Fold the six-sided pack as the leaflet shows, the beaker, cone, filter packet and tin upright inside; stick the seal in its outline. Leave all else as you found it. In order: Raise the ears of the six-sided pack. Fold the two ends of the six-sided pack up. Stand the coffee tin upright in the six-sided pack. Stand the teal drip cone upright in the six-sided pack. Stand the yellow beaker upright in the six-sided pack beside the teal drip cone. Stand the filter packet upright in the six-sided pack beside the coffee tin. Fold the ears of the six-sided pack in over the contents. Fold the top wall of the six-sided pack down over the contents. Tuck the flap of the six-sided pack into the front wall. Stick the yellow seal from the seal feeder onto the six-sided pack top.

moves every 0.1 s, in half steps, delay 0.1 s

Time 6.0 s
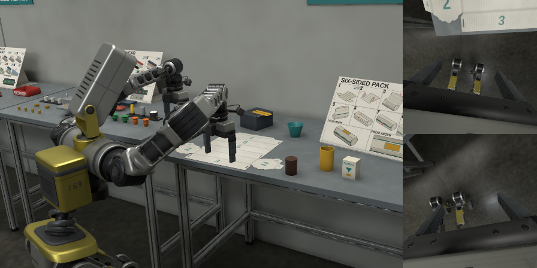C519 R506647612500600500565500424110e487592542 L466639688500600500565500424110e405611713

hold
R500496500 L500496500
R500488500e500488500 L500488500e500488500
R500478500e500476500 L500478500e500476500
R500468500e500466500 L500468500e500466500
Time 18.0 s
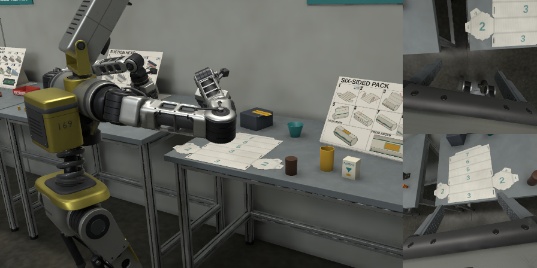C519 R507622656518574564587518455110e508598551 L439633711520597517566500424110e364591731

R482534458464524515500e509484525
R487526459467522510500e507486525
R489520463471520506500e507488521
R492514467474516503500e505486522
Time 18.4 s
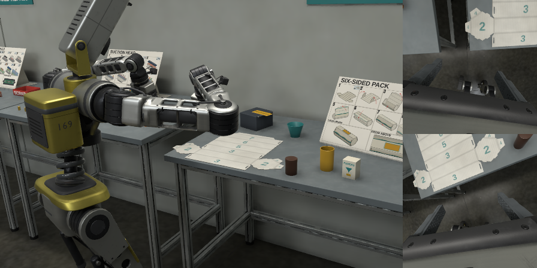C519 R503630647517591538575513436110e510595557 L439633711520597517565500424110e364591731

R492510471478514503500e504490516
R497506474484512500500e502492512
R497504480488508500500e501494508
R498504488492506499500e501494508
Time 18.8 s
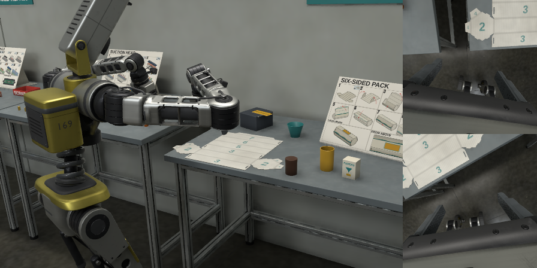C519 R502632640519596521567503426110e510592560 L439633711520597517565500424110e364591731

R499502494
hold
hold
hold
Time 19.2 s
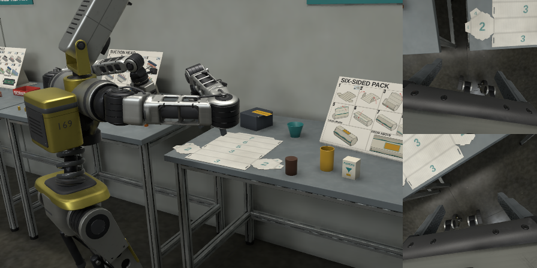C519 R501633639520596517565500424110e511591561 L439633711520597517565500424110e363591731

hold
B502500494
B505500483
B509500469
B513499457
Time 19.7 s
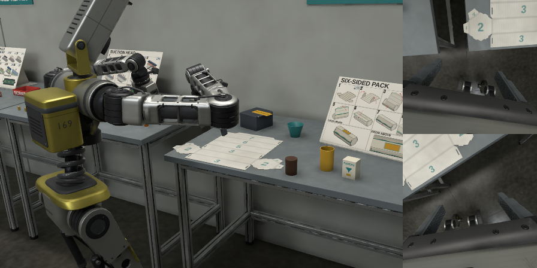C519 R502633637520596517564500423110e510591559 L442633710520596517564500423110e367591732

L502500500 B516499446
R502500498 L504500499 B519499437
B520499430
B522499426
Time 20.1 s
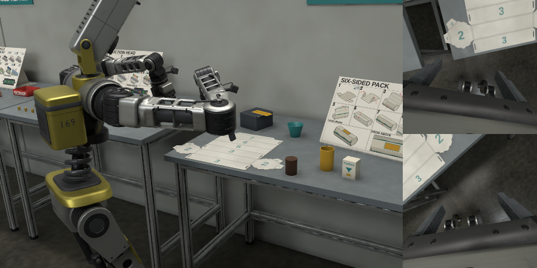C519 R511633623523596514551500414110e507591545 L463633705522597513551500414110e392591738

L500500498 B522498425
B522498425
B521499428
B519499434
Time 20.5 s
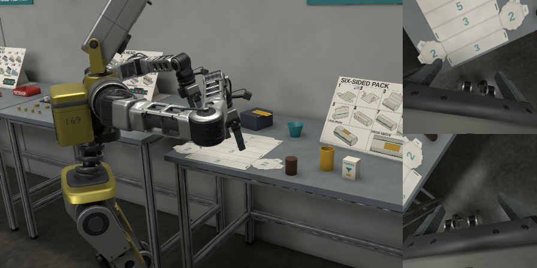C519 R520633601525596508531500405110e498591526 L491633692525597508531500405110e430591740

B517499443
B514499453
B510500464
R498500502 L498500502 B507500476
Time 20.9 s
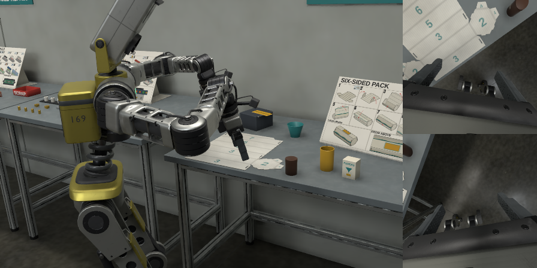C519 R523633583526596504513500401110e488591513 L511633677526597504514500401110e459591736

B503500489
R500500502 L498500502
R500500502
hold
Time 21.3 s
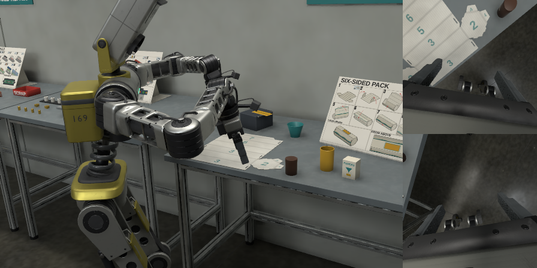C519 R523633578526596503509500400110e485591510 L515633673526597503509500400110e465591734

R502500500500500502500
hold
hold
hold
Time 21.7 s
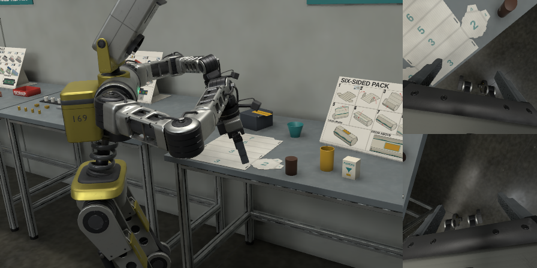C519 R523633579525597503509500400110e486591510 L515633673526597503509500400110e465591734

B502500502
B511500510
B524500522
B537501534
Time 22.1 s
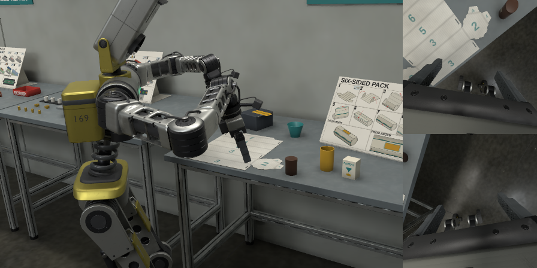C519 R526632581526597503511500401110e488591511 L516633675526596503511500401110e465591735

B548502543
R502502504 L500502502 B557503551
B562503556
B563503558
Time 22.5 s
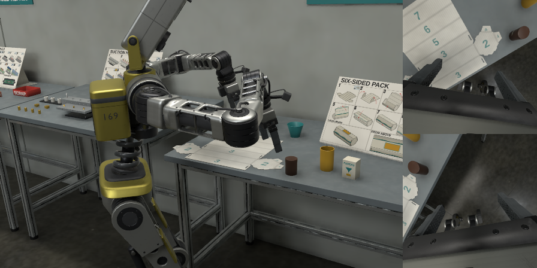C519 R552633600525597507525500403110e520591524 L528633692525596507525500403110e470591743

L500500502 B561503556
B557503553
B551503547
B542502538
